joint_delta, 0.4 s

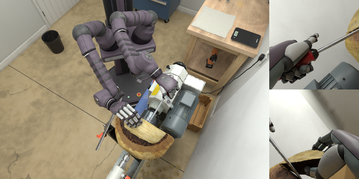R joints 0 42 5 84 -44 -58 11, 856 -97 1276, 83 51 -23, 16 18 97, 30, tips 15 16 140, 20 63 140, 3 60 141, -12 56 136, -28 58 121. L joints -67 76 -84 80 1 25 57, 770 105 1222, 43 29 -85, -74 -42 -52, 0, tips 71 -110 88, 21 -24 67, 5 -26 56, -11 -25 50, -26 -26 64. Torso joints 575. Camera 1102 -147 2053, -47 9 -88, 24 97 -3

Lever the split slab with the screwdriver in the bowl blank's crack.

R496487497501490520512485t502540487i499477490m501487494r501496499 L500500500498497505498500t500500500i500497498m500497501r499499498l500498497
